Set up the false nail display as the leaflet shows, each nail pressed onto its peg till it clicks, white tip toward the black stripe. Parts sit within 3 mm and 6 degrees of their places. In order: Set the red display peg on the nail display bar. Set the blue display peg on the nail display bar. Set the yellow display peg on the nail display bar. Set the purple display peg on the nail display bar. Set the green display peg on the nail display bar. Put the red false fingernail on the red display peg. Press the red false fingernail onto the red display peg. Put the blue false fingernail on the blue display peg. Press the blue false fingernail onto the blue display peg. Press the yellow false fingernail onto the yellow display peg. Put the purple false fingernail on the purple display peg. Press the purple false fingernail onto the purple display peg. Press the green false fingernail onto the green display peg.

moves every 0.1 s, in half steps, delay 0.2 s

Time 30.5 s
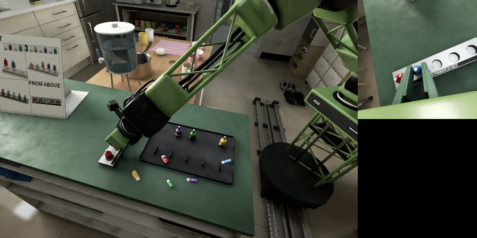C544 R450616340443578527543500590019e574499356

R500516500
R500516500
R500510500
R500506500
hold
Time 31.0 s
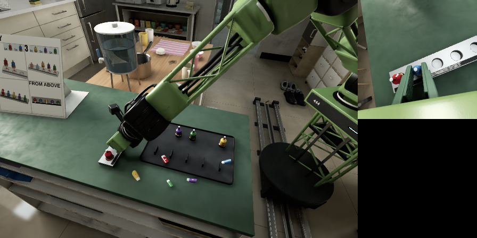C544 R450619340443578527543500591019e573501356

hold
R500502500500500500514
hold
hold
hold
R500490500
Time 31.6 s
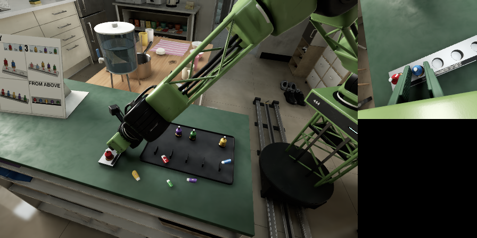C544 R450619340443578527543500590033e573501356

R500472500
R509456502
R521448503
R544456504503500500500
R574480505504500498500
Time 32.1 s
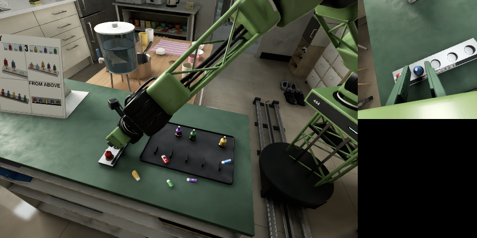C544 R452611340443578527543500591033e576495357

R596496508504500498500
R607498510506500500500
R613500509
R616502509503498500500
R614500511
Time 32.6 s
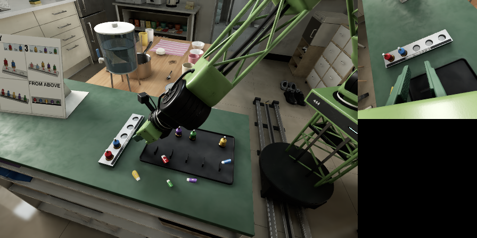C544 R478608342443577529542497591033e590478356

R614500508500498497500
R615502506500496497500
R614502508500496497500
R614502508497496497500
R614502508495494496500
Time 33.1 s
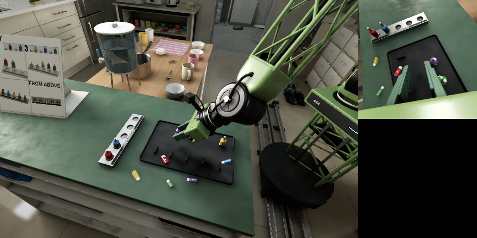C544 R509608344442577527538496592033e604464355

R613502507495494496500
R607502504495496496500
R587502503495496496500
R560502504497496495500
R531502503
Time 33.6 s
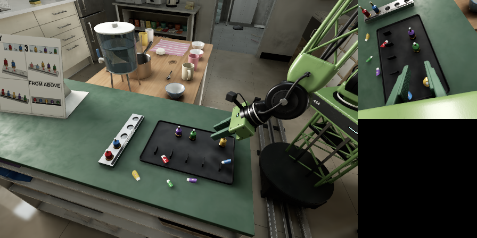C544 R538608346442579521533500594033e617453355

R513502500
hold
hold
hold
hold
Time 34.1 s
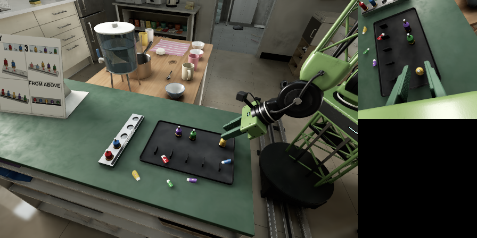C544 R543609346443580520533500595033e619452356

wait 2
R500510500
R500522500
R498538499
R498548499
R500542500
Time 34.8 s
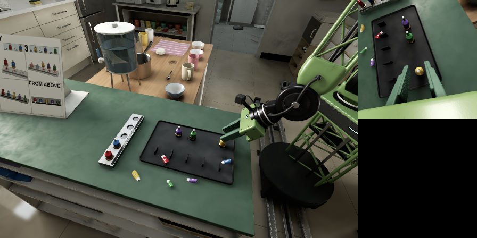C544 R543613346444580520533500595033e615455354

R500528500
hold
R500504500499500502467
hold
hold
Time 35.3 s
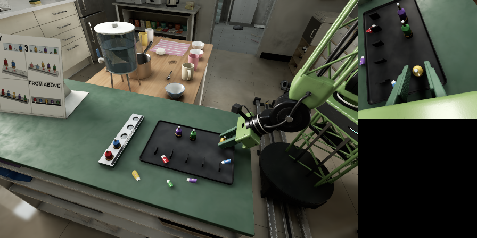C544 R542620346443580520533500594029e611460351

hold
hold
hold
R500498500
R500486500
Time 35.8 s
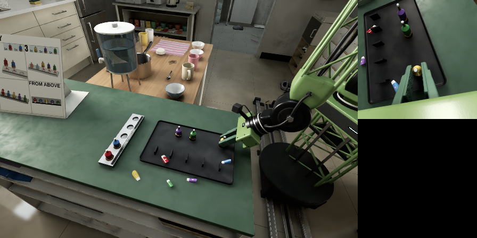C544 R542620346443580519533500594019e611460351

R500468500501500498500
R500442500
R494424500
R473430501497494500500
R442456500494488498500
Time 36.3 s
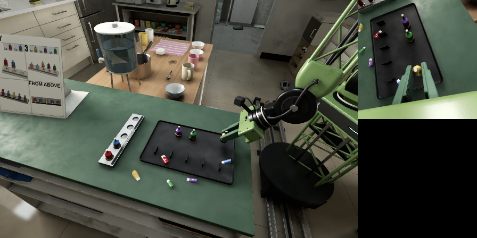C544 R542608346443580520533500594019e619452356

R407488502494482495500
R381508501493474496500
R370518502493470499500
R368520503494468500500
R368518503497466500500
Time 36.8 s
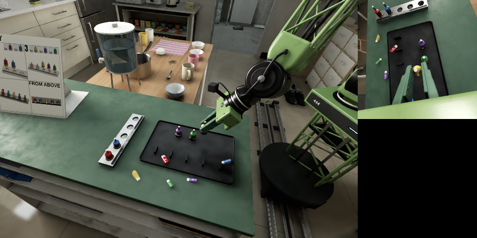C544 R516605346444583504514504599019e609455367

R367518502499466502500
R370516502497466503500
R374516503500466503500
R380514503502466504500
R385510499503468505500
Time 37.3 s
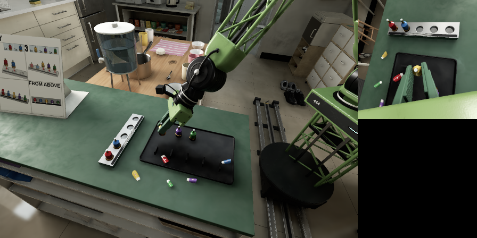C544 R481611348445582485482505598019e589471376

R392510500503470505500
R405512500503474505500
R432514500503482505500
R462514499502488504500
R483508499
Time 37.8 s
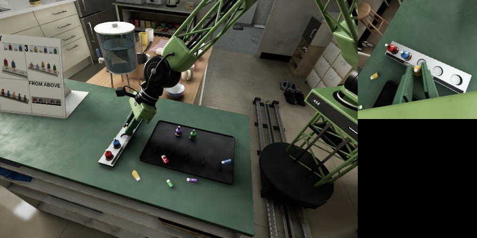C544 R455614349447581474457501590019e575487381

hold
hold
hold
hold
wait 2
R500504500
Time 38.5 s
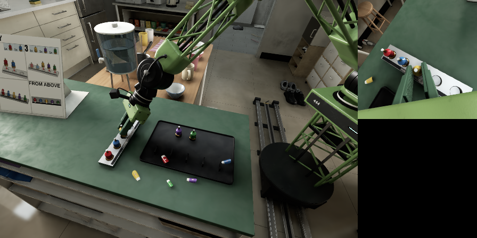C544 R453615348447580473455500589019e573490382

R498508499
R498514499
R500516500
R500516500
R500512500
hold
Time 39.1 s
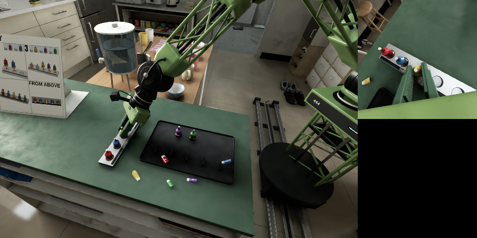C544 R453618348447580473455500589019e572492382

hold
R500504500500500500514
hold
hold
hold
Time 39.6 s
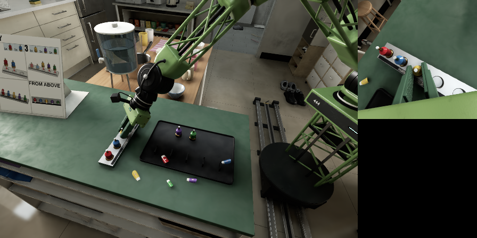C544 R453620348446580473455500589028e571492381

R501496498
R506484500500502500500
R516472503498506499500
R539474507497518497500
R562484508496528499500
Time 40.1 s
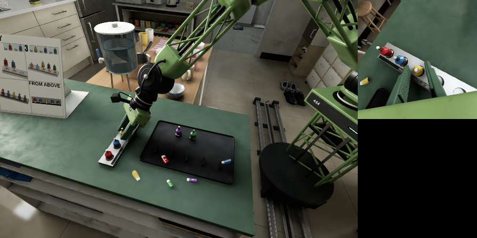C544 R454617348446580474456500590033e573489381

R582488509497536500500
R591488517498540499500
R602488519498544499500
R614490521500548500500
R615488522504546501500
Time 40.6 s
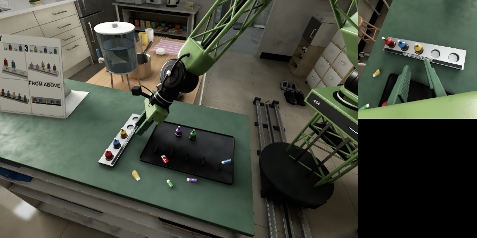C544 R473612351441580488486504599033e587474376

R609488520507544501500
R586492516507536501500
R559496511504524501500
R530498508503512500500
hold
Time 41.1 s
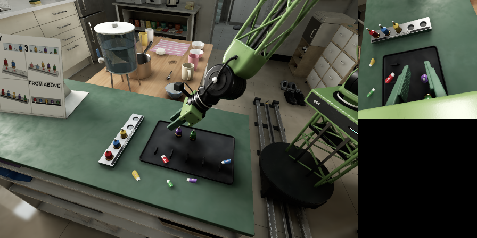C544 R500609355440579514524501597033e600463368

hold
hold
hold
hold
hold
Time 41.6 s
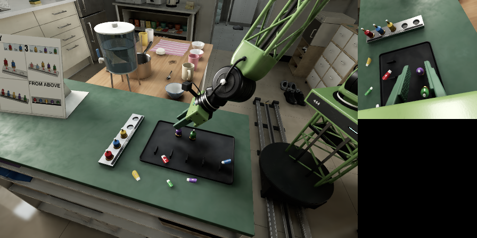C544 R502608356441579516527500596033e600462367

R500510500
R500522500
R500540500
R500548500
R500542500
R500528500
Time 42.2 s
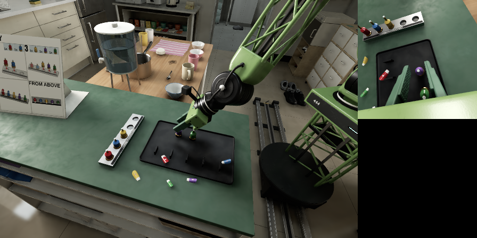C544 R503615356441579517527500596033e596467366

hold
R500504500500502500467
R500500500
hold
hold
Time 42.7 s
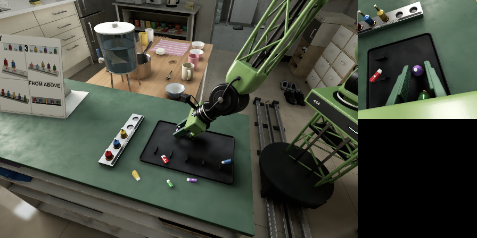C544 R502620356441579517528500596025e594470365

hold
hold
R500496500
R497478500
R489462501
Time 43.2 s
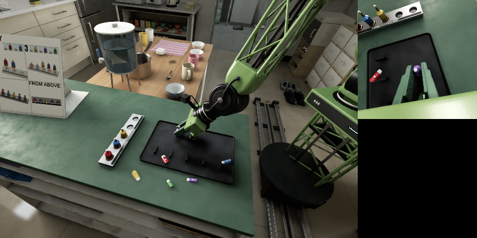C544 R502620356441579517528500596019e594470365

R466472506501498498500
R440492509
R410500513501498498500
R393496514
R388498515500496500500
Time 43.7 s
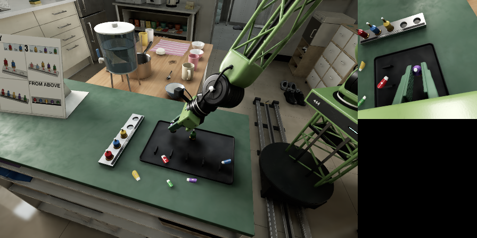C544 R489614358442579517526499596019e591471368

R388498515499494502500
R395496513497494503500
R404498510499494504500
R434504507499494504500
R465508504
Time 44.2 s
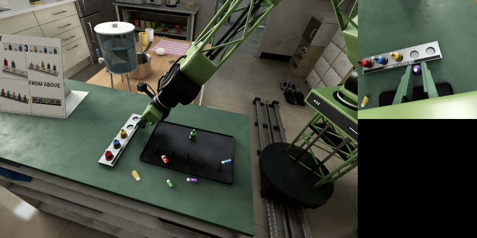C544 R463614362441579514523499597019e579484374

R486504501
hold
hold
hold
hold
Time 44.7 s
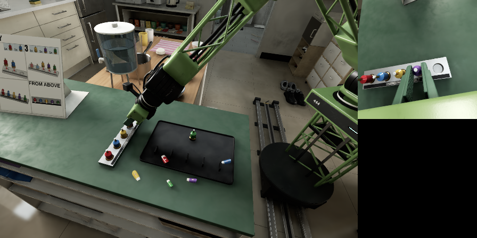C544 R456615362439579513521500598019e576487375

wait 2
R499504502
R499508502
R499514502
R500516500
R500516500
R500510500
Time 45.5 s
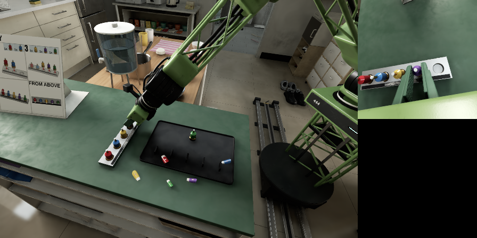C544 R455618363440579513521500598019e575489374

R500504500
hold
hold
R500502500500500500514
hold
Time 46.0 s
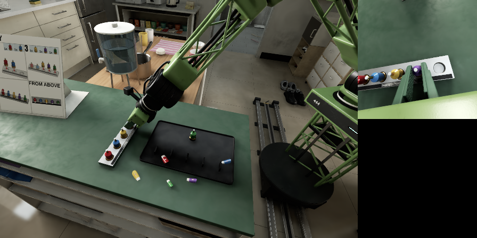C544 R455619362439579513521500598019e575489374

hold
hold
hold
hold
R503490500
R507476498
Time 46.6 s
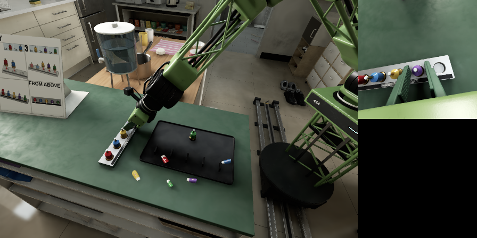C544 R455620363439579513521500598033e575490374

R527470496500502497500
R553482493501506496500
R578490488500510497500
R597490485500512497500
R608488484501514496500
